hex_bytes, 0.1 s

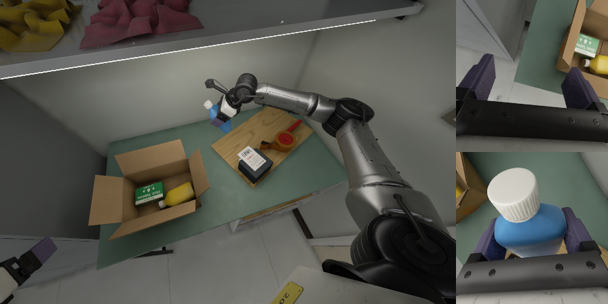R -44 457 461, -59 80 9, 13 -1 99, 74. L -465 414 -25, -30 74 60, 90 0 45, 94. Base. Camera 697, 0 85 53, 100 0 0

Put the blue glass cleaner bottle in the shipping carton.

8D06E582489171D7C15D2800800800800800800000800800800
